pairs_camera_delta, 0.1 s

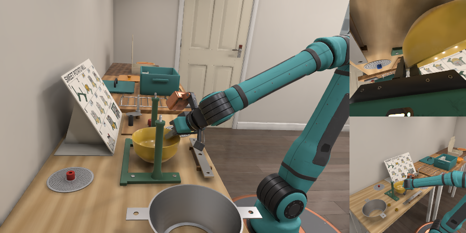R -16 70 867, -62 41 67, -74 0 -68, 9. Camera 425, 8 -94 -34

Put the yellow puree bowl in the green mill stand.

position x=+0 y=+0 z=-1 rotation rx=-0.1 ry=-0.2 rz=+0.6 grip=-9
